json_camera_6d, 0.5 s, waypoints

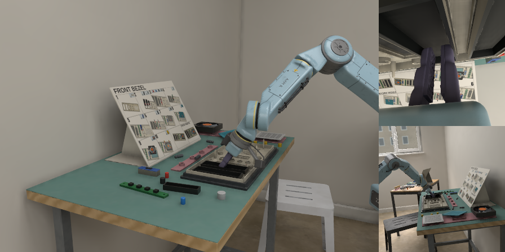R 108 119 976, -47 77 42, -46 19 -87, 9. Base. Camera 352, 0 -98 -21
{"arm": {"position": [0.108, 0.119, 0.976], "rotation": [0.751, 0.605, -0.264, -0.460, 0.193, -0.867], "gripper": 0.009}, "base": [0.000, 0.000, 0.000]}

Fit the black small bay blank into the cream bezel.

{"arm": {"position": [0.058, 0.100, 0.921], "rotation": [0.749, 0.609, -0.260, -0.460, 0.196, -0.866], "gripper": 0.032}, "base": [-0.001, 0.000, 0.000]}
